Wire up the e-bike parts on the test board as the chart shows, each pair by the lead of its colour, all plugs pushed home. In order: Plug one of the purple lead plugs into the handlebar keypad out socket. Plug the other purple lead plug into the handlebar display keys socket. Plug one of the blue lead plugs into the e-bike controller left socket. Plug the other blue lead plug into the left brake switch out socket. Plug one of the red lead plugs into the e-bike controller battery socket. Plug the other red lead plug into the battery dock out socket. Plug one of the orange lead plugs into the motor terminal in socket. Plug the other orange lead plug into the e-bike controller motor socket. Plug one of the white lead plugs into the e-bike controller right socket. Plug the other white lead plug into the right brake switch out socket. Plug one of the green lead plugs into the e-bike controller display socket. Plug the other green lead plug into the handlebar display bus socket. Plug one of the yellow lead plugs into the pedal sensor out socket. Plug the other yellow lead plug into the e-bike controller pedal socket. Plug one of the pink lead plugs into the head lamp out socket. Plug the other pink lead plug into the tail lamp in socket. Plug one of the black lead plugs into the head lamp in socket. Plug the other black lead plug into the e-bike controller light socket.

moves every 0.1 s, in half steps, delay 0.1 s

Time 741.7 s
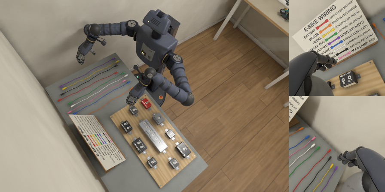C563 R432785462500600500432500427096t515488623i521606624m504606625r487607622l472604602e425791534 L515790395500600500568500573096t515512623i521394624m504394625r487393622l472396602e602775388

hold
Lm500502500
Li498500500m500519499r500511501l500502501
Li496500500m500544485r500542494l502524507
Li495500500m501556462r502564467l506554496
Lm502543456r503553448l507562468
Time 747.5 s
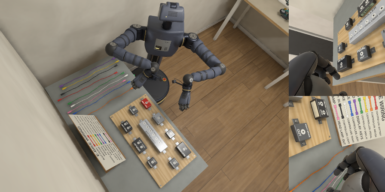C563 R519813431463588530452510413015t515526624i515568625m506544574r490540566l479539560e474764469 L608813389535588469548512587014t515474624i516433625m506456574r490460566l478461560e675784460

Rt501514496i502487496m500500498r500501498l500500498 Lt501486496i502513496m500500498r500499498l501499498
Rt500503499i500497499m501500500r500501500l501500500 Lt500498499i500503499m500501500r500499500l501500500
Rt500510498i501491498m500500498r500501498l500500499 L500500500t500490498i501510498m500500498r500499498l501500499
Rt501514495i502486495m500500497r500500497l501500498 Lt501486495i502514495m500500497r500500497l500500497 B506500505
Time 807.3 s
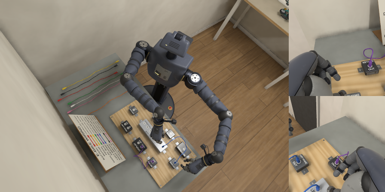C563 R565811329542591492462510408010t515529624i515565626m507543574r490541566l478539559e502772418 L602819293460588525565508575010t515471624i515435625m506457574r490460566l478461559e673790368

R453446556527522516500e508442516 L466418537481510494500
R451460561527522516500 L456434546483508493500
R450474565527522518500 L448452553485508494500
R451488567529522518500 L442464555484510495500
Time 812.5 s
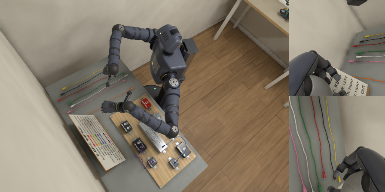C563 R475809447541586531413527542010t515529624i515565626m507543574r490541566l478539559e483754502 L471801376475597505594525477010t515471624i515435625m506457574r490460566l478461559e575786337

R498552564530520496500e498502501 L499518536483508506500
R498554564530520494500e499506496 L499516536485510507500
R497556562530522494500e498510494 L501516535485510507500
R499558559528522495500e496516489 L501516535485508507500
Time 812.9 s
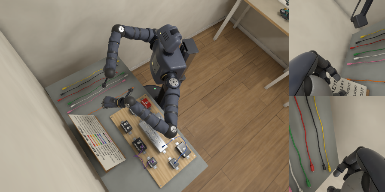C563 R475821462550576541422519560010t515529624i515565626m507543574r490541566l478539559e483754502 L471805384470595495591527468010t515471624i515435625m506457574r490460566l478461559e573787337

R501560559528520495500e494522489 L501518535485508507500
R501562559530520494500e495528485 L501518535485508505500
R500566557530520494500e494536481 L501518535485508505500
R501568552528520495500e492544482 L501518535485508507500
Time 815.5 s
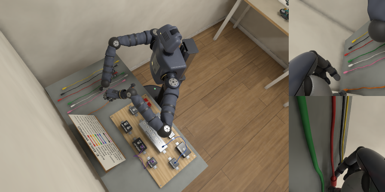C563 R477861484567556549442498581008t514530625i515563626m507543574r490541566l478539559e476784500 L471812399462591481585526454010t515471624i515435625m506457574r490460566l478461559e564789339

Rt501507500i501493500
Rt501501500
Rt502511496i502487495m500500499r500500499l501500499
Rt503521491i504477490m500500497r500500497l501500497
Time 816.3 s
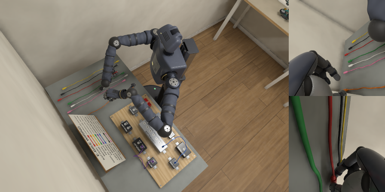C563 R477860484567556549442497581000t513537624i517558626m507543571r491540563l479539557e476783500 L472812399462590481585526454010t515471624i515435625m506457574r490460566l478461559e564789339

Rm500500497r499500497l500500498
Rt507527488m500500497r499500497l500501498
hold
R502504499m500500497r500501497l500501498
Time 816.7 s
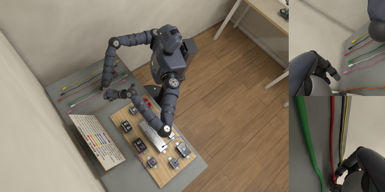C563 R477860484567556549442497581000t513536624i516558626m507544567r490540560l479540554e476784500 L471812399462591481585526454010t515471624i515435625m506457574r490460566l478461559e564789339

hold
hold
Rm500501498r500501499l500501498
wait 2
Ri504476490r500501499l501498502
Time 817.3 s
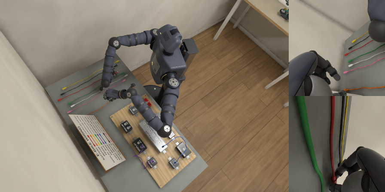C563 R477860484567556550442497581000t513537624i516558626m507545563r490542557l478542551e476784500 L471812399462591481585526454010t515471624i515435625m506457574r490460566l478461559e564789339

hold
hold
Ri503475489l502498502
Ri503474489
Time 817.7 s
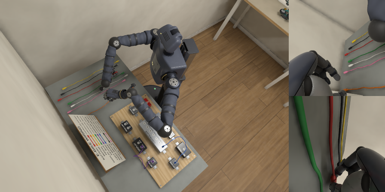C563 R478860484567556550442497581000t514538624i518559627m507545563r490543556l479540553e476783500 L472812399462590481585526454010t515471624i515435625m506457574r490460566l478461559e564789339

Ri501481493
hold
R501504502
hold
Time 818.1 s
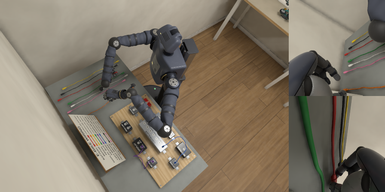C563 R477860484567556549442498581000t515539623i515560627m507545563r490543556l480538554e476784500 L471812398462591481585526454010t515471624i515435625m506457574r490460566l478461559e564789339

hold
R499492503 L476508510494502502500
R501480502496498501500 L451516518489506504500
R499464503489494504500l499500501 L425526529483510506500
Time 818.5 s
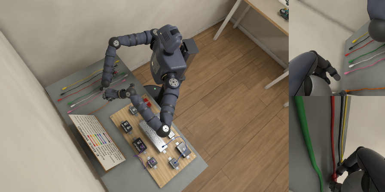C563 R478859484566556549442498581000t515540623i515561627m507545563r490543556l480538554e476783500 L468813400461590479584526452010t515471624i515435625m506457574r490460566l478461559e562789339

R501454502482490508500t504523489i504479493e497438530 L410530534480512509500
R501448502476486510500e500428538 L406532535478514509500
R503448501470484512500i504479493e503424547 L410532534478514509500
R503450503468484513500t503522490i502479493 L410534532478514509500
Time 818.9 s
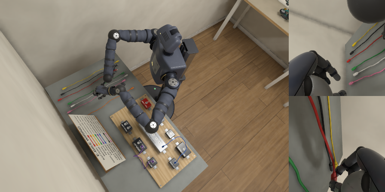C563 R477850484558567546435506576000t516541623i517562628m507545563r490543556l478538555e476771506 L449819406454584470578522441010t515471624i515435625m506457574r490460566l478461559e545793346

R503450503469484515500l501500500 L408536533478512509500e429512547
R501450502468484513500 L408536533478512509500e432510550
R501452502468484513500 L410536532478514509500e437512553
R501452504468484513500 L411538530478514509500e441512556
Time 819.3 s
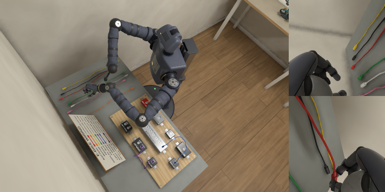C563 R477841484547581536426514566000t516541623i515562627m507545563r490543556l479538554e477757519 L432826412447576463572517433010t515471624i515435625m506457574r490460566l478461559e530795356

R501450504469484515500 L411538530478514509500
R501452504469484515500 L410540528479514511500
R501452504468484513500 L410544528479514511500
R501454504468484513500 L411548525480512509500
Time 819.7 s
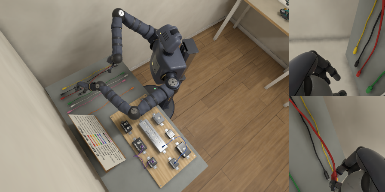C563 R477830484533593518416520550000t516541623i515562627m507545563r490543556l479538554e481748534 L410835419437565457563509423010t515471624i515435625m506457574r490460566l478461559e517798369

R501454504470484512500 L417552523482512508500
R501460504474484511500 L430550517487508506500
R501466504478488509500 L442548511493504504500
R501474502482492508500 L461538503497502503500
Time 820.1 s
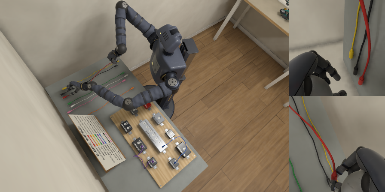C563 R477822484524597503410521537000t516541623i515563627m507545563r490543556l479538554e486745550 L394844423432557454557503418010t515471624i515435625m506457574r490460566l478461559e508802386

R500482500487494506500 L478530499
L491514497
hold
hold
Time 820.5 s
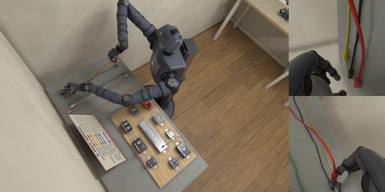C563 R476818484520598495407520531000t516541623i515563628m507545563r490543556l479538554e489745557 L388850424431556454557502418010t515471624i515435625m506457574r490460566l478461559e505805394

hold
hold
hold
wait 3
L494514496
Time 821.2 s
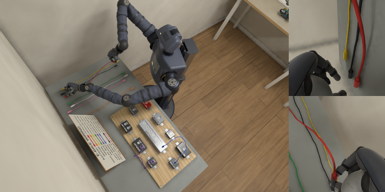C563 R476818484520598495407520531000t516542623i515563628m507545563r490543556l479538554e489745557 L388850424431556454557502418010t515471624i515435625m506457574r490460566l478461559e505805394

L489528493500502500500
L488538496
L490538495
L496532499
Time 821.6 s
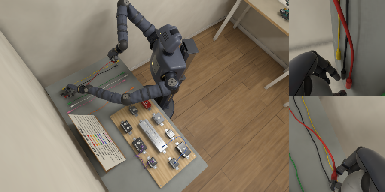C563 R476818484520598495407520531000t516542623i515563628m507545563r490543556l479538554e489745557 L386857423431556455556502417010t515471624i515435625m506457574r490460566l478461559e505807397

L499524498
L500512500
hold
Lt501498500i500503500r500500499
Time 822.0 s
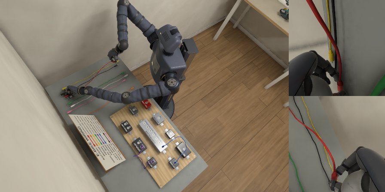C563 R477818484520598495407520531000t516542623i515563628m507545563r490543556l479538554e489745557 L386860423430556455556502417010t514471624i515435625m506457574r490460566l478461559e504810401

Lt502493498i501507498m500500498r500500498l501500499
Lt502488497i502512496m500500497r500500497l501500497
Lt503480494i503520493r500500497
Lt503477491i504522490m500500497r500500497
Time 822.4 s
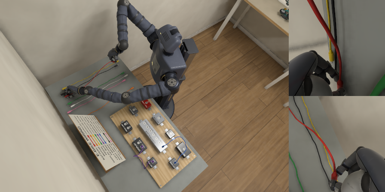C563 R477818484520598495407520531000t516542623i515563628m507545563r490543556l479538554e489745557 L386860423430556455556502417001t515465622i516441624m506457572r490460564l479460557e504810401

Li504521491m500500497r500500497l500500498
Lm500500497r500500497l500500498
Li504522491m500500497r500500497l500499498
Lm500500497r500500497l501499498
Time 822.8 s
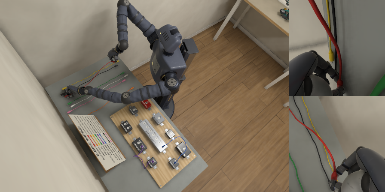C563 R477818484520598495407520531000t516542623i515563628m507545563r490543556l479538554e489745557 L386860423430556455556502417000t514463622i516442624m506457569r490460561l479460555e504810401

Li504522490m500500497l500499498
L499504498m500500497r500499498l500499498
hold
Lm500499498r500499498l500499498
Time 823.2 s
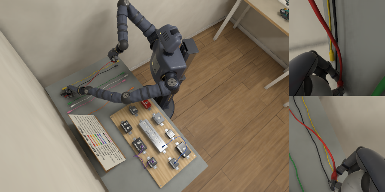C563 R477818484520598495407520531000t516542622i515563628m507545563r490543556l479538554e489745557 L386860423430556455556503417000t514463622i517442624m506457565r490460558l479459553e504810401

hold
hold
Lt505479491m500499499r499499499l501502502
hold
hold
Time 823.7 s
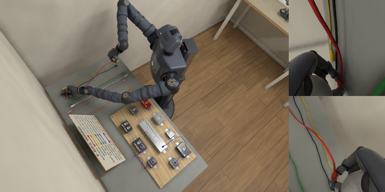C563 R477818484520598495407520531000t516542622i515563628m507545563r490543556l479538554e489745557 L386860423430555455556503417000t514463622i518442624m506456563r490459556l478458551e504810401

Lt504479491l501502502
hold
hold
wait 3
R493484492498498501500 L506482500501500497500
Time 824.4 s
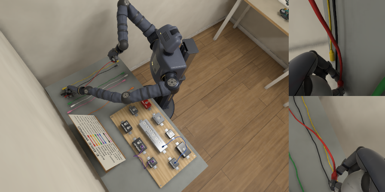C563 R477818484520598495407520531000t516542622i515563628m507545563r490543556l479538554e489745557 L386860423430555455556503417000t515463622i518442624m506455563r490458556l479462554e504810401

R487468481496494501500 L512454498503498497500
R481458462494492502500e504484486 L520420491509494495500e508452441
R480456446492492503500e501482472 L535404486515492493500e515442430
R480458435490492501500e496486461 L547400476518488492500e524442420
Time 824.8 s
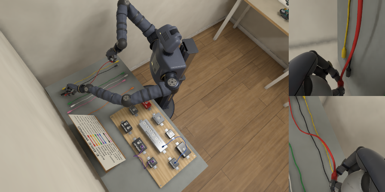C563 R474813480519598493406520527000t516542622i515563628m507545563r490543556l479538554e489743556 L388852422432558455557504418000t515463622i518442624m506455563r490458556l479462554e505805393

R478466429490492501500 L554406465522486491500
R478472427491492503500 L559414457522486491500
R480476427491492503500 L566422453521488489500
R482478426491490503500 L571430449523486488500
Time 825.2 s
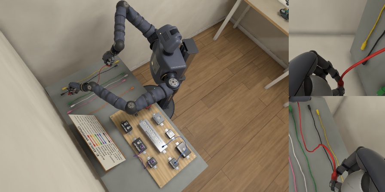C563 R468804463518598487404520519000t516542622i515563628m507545563r490543556l479538554e488741546 L401830414441570459566513426000t514463622i518442624m506455563r490458556l479462554e512794376

R482480426491490503500 L574434444524486490500
R481482424491492503500e493498448 L575440441523486488500
R481484424491492503500e496498444 L577444439523486488500
R481486424491492503500e494504445 L578450436523486488500
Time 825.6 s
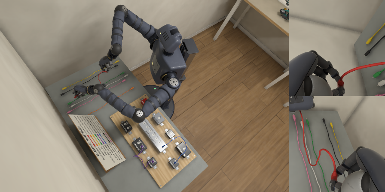C563 R465801449518597483403520512000t516542622i515563628m507545563r490543556l479538554e485741535 L415818404449579466573518434000t514463622i518442624m506455563r490458556l479462554e524788361

R483486423490492501500e494510445 L579454434523486488500
R482486422490492501500e496510444 L579456434522486491500
R482488422491490503500e498512444 L579460434522486491500
R483488423491490503500e500514443 L580462431523486488500
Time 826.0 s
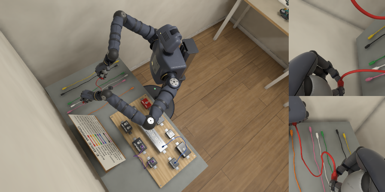C563 R460797430518596477402520504000t516542622i515563628m507545563r490543556l479538554e484743522 L434807389459588476581523447000t514463622i518442624m506455563r490458556l479462554e539784349

R483488423491492503500 L582464430523486488500
R483490423491492503500 L582466428523486488500
R482490422489492504500 L582470428523488488500e582494475
R482492422489492504500e501534441 L582472428524488490500e584494480
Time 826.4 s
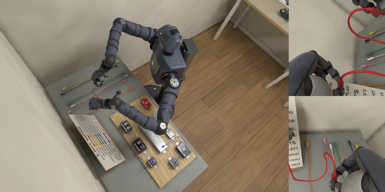C563 R456795413518594473402518496000t516542622i515563628m507545563r490543556l479538554e485746510 L452800374468594487588524459000t514463622i518442624m506455563r490458556l479462554e556783341

R483492423491492503500e499554439 L583474428522486491500
R483496423490492501500e503556434 L583476426521486489500
R483494423490492501500 L580476429521486489500
R486496433491492503500 L571482436520488491500
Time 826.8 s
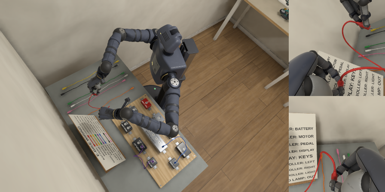C563 R452793396519593467402516489000t516542622i515563628m507545563r490543556l479538554e485756495 L470795359476597500593524472000t514463622i518442624m506455563r490458556l479462554e574783337

R489494442493494504500 L560486446518490492500
R492496458494496502500 L544490462513494494500
R493498473494498502500 L530492475507496496500
R494498487 L515496487503498497500
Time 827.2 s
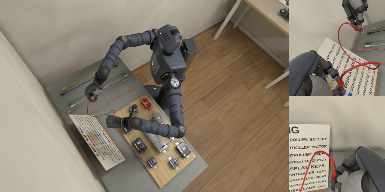C563 R450793385519591464402514484000t516542622i515563628m507545563r490543556l479538554e490760483 L482793349480597510596522481000t514463622i518442624m506455563r490458556l479462554e585784337

hold
hold
hold
hold
B495500498
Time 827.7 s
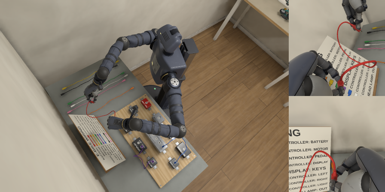C563 R450792384519591463402513483000t516542622i515563628m507545563r490543556l479538554e491761481 L483792348481598511596521482000t514463622i518442624m506455563r490458556l479462554e587784337

B484500494
B471500489
B459501485
B449501481
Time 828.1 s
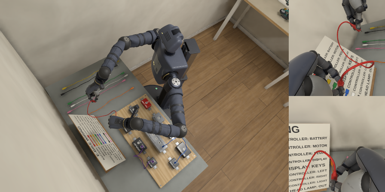C563 R453793387518591463402514485000t516542622i515563628m507545563r490543556l479538554e497761484 L486793351482598511596520480000t514463622i518442624m506455563r490458556l479462554e591784339

B442501479
L501498502 B437501478
B436501477
B437501477
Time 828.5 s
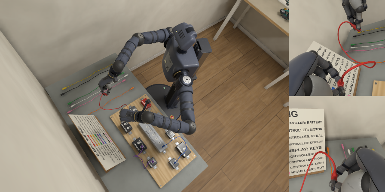C563 R472792401516591462401513491000t516542622i515563628m507545563r490543556l479538554e521761495 L503792363482598512594521474000t514463622i518442624m506455563r490458556l479462554e605784344

B442501479
B449501481
L497502499 B460501486
B471501490
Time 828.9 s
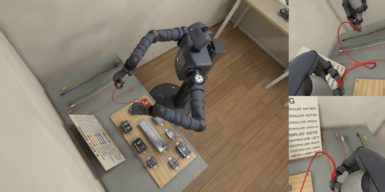C563 R493792414513591461401513497000t516542622i515563628m507545563r490543556l479538554e547761504 L520792374482598513593521468000t514463622i518442624m506455563r490458556l479462554e621784348

B484500496
B495500503
B501500512
B503500524
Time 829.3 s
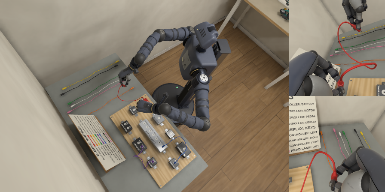C563 R499792417512591461401513499000t516542622i515563628m507545563r490543556l479538554e555761507 L527792377482598514592521467000t514463622i518442624m506455563r490458556l479462554e627784350

R503500497 L501500497 B503500537
L507498496 B503500549
R507498496 B504500559
L504500499 B504500567
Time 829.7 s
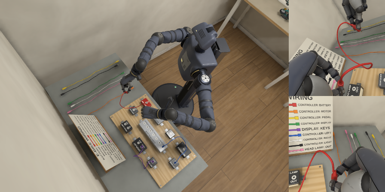C563 R506792402517591462402513489000t516542622i515563628m507545563r490543556l479538554e553761497 L537792365482598512595521476000t514463622i518442624m506455563r490458556l479462554e640784348

B505501572
R500500500500498500500 L502500499500498500500 B505501576
B505501577
R502500499500500500500 B505501577
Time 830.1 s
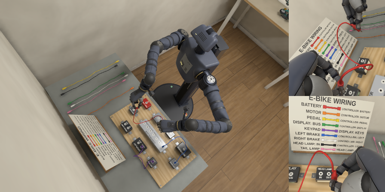C563 R526792374524591467406513468000t516542622i515563628m507545563r490543556l479538554e551761477 L564793344479598508598521497000t514463622i518442624m506455563r490458556l479462554e668784350

R503498501 B505501575
B504501570
B504501562
L497498503 B503500553
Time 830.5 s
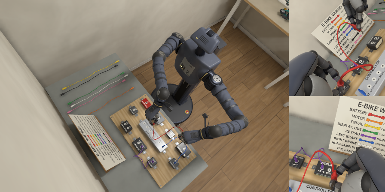C563 R553793349531591473416513448000t516542622i515563628m507545563r490543556l479538554e555761455 L597793328478598503596521519000t514463622i518442624m506455563r490458556l479462554e697784358

R497498503 B503500543
B502500531
R494500502 L497500503 B501500519
hold
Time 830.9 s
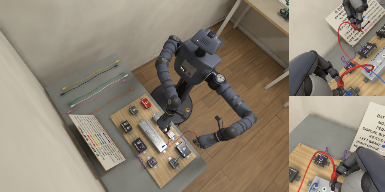C563 R570792338534591477423513438000t516542622i515563628m507545563r490543556l479538554e559761443 L616792323478598500593521531000t514463622i518442624m506455563r490458556l479462554e712784365

R495500504 L497498503500502500500
L496498501
hold
R502500499
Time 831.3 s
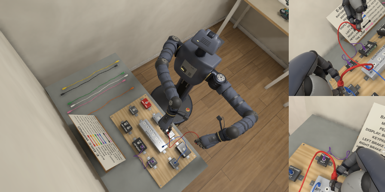C563 R572792337535591478424513436000t516542622i515563628m507545563r490543556l479538554e559761442 L619792323478597500592521532000t514463622i518442624m506455563r490458556l479462554e714784366

hold
hold
hold
R497516499496498499500 L497516499508496499500
